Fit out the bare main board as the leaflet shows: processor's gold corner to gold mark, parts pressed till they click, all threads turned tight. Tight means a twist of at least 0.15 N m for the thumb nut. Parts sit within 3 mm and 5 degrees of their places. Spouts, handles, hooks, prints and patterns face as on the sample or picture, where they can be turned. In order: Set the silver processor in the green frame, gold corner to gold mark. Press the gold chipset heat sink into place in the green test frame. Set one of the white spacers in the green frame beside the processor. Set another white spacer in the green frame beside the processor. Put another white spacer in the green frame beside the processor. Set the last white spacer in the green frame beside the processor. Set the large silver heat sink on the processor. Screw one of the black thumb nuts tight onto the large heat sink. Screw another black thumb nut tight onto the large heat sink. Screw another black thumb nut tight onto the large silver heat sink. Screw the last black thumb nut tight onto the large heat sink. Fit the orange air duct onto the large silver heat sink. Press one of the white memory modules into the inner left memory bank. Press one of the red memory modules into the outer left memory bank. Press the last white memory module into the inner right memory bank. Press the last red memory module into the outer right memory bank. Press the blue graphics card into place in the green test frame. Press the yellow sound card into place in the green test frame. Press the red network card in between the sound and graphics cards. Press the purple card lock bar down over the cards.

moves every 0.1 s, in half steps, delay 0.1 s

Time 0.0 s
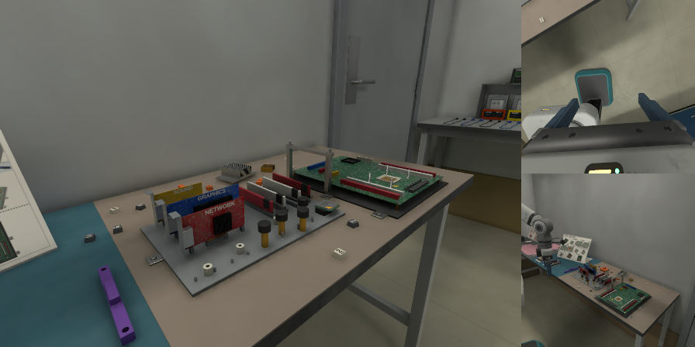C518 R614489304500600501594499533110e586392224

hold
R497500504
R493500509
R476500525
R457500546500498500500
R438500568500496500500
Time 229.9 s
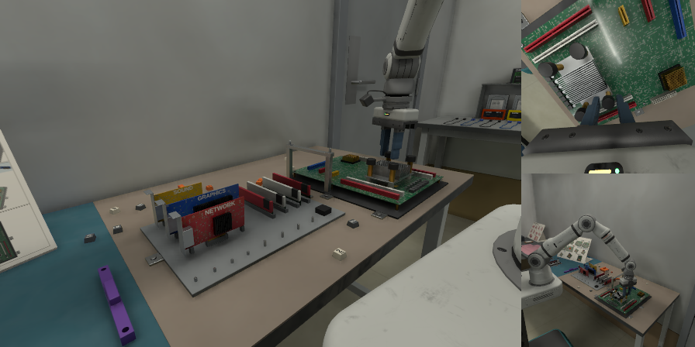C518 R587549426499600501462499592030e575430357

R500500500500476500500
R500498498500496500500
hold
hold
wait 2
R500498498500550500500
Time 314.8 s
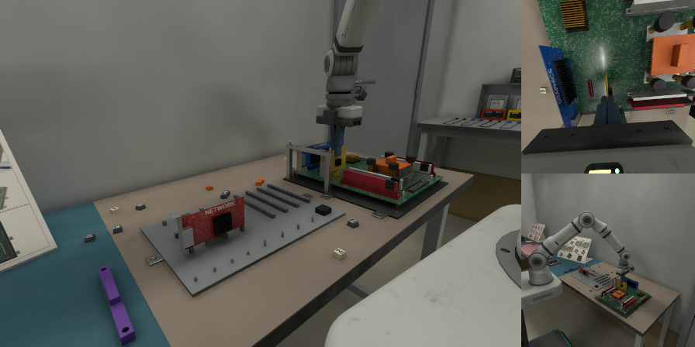C518 R550547425500600501563501422001e556428356

R500546500
R500548500
R499504504
R500504502
hold
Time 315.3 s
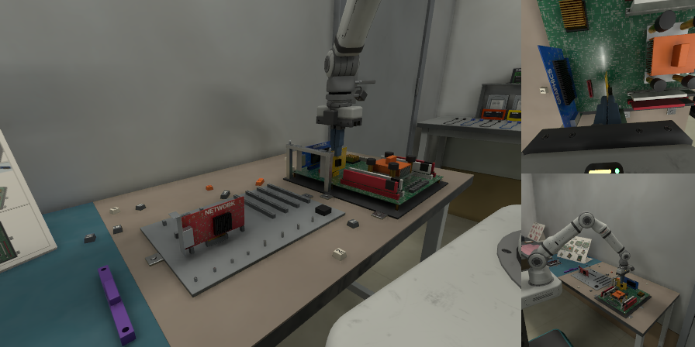C518 R550547425500600501563500422001e556428356

hold
hold
hold
R500502500
R500500500
hold
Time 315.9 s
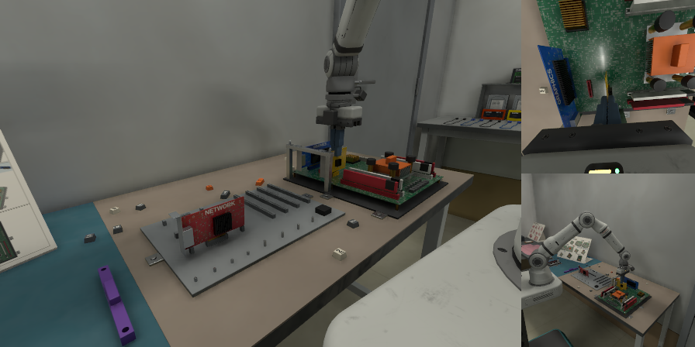C518 R550547425500600501563500422001e556428356

R500498500
hold
hold
R500498500500500500511
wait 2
R500500500
hold
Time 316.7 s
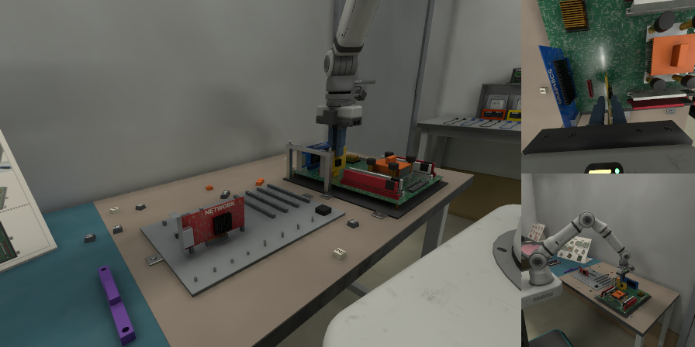C518 R550547426500600501563501422012e556427356

hold
hold
R500492498
R497480495
R484458484
R470442470500500500503
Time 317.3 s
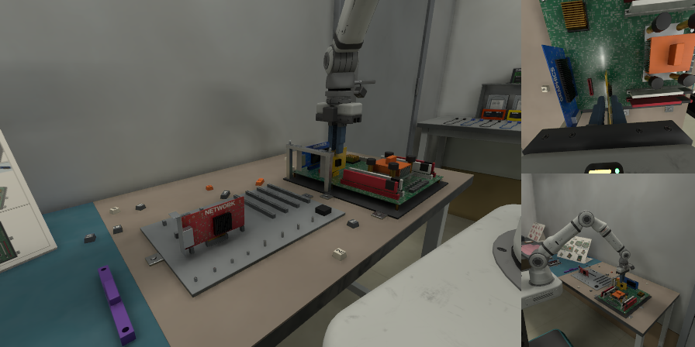C518 R550544425500600501563500422012e556426355

R449446446
R431462428502500502500
R421482418
R417494414
R415500411502500502500
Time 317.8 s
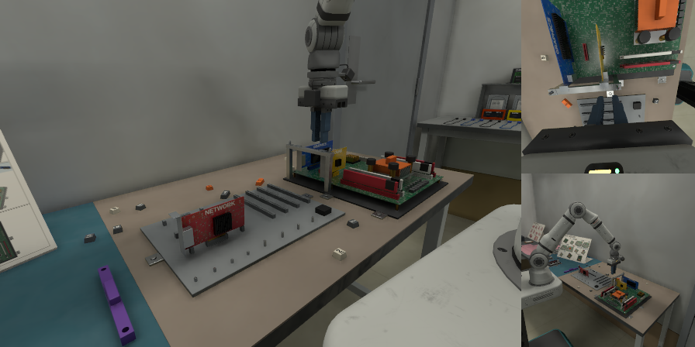C518 R535534410499600502563502422015e549414341

R415500411
R415498411
R415500411500498502500
R415500411
R415498411502500502500
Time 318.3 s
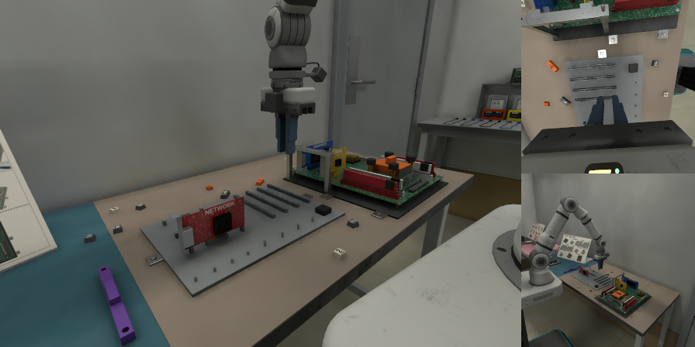C518 R510534384498600503563504423015e539407327

R415500411
R415500411502500502500
R417502416
R422508420499500504500
R436524435499500504500
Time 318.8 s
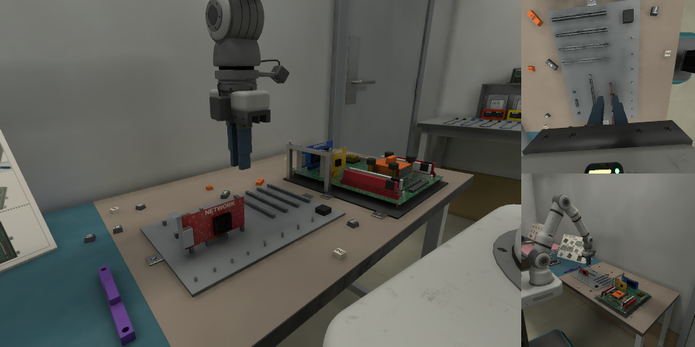C518 R488534360497600505563506423015e530404315

R454538453
R473536474
R489524490
R498510498
hold
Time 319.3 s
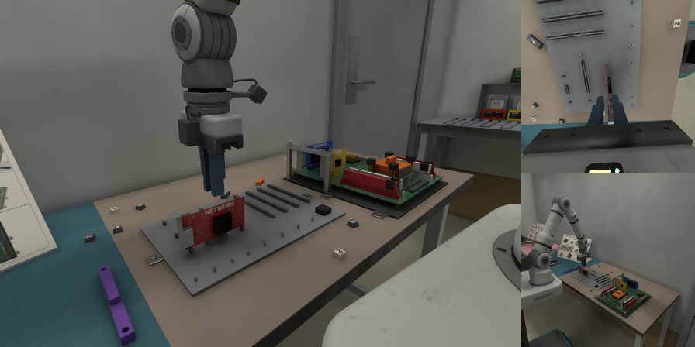C518 R479541351496600505563507423015e522407314

hold
R500500500
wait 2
R500504500
R500508500
R500520502502500500500
R498532502
